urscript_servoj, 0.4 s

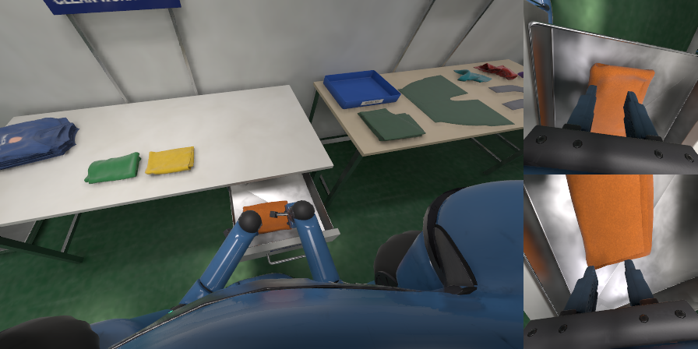R joints -3 -18 120 -1 -84 93, 386 -202 803, 30 0 -95, 95 0 30, 40. L joints -45 -2 106 -12 -91 -46, 386 -24 804, 29 0 -96, 96 0 29, 40. Torso joints 681. Base. Head -12 55. Camera 100 -15 1597, 56 -12 -82, -21 -98 0
servoj([-0.0521, -0.3194, 2.0911, -0.0118, -1.4707, 1.6234]) # right
rq_move(147) # right
servoj([-0.7828, -0.0433, 1.8417, -0.2088, -1.5825, -0.8111]) # left
rq_move(145) # left
set_torso([0.681])
set_base([0.000, 0.000, 0.0000])
set_head([-0.2109, 0.9607])

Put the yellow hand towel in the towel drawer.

servoj([-0.1283, -0.1924, 2.1358, -0.0317, -1.6523, 1.6933]) # right
rq_move(139) # right
servoj([-0.6622, 0.0066, 1.9341, -0.1778, -1.7059, -0.9519]) # left
rq_move(137) # left
set_base([0.000, 0.000, 0.0001])
